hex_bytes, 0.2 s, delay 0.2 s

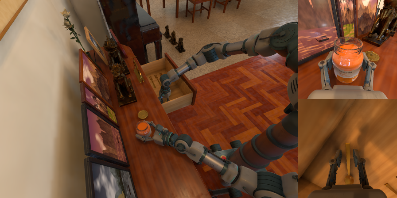R 5 879 635, -9 98 -16, -89 -1 46, 33. L -122 648 316, -89 14 43, 43 -1 90, 69. Base. Camera 897, -10 78 62, 99 13 0

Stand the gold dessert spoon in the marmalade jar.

800800800800800800FFF8008008008008008005FD800800800
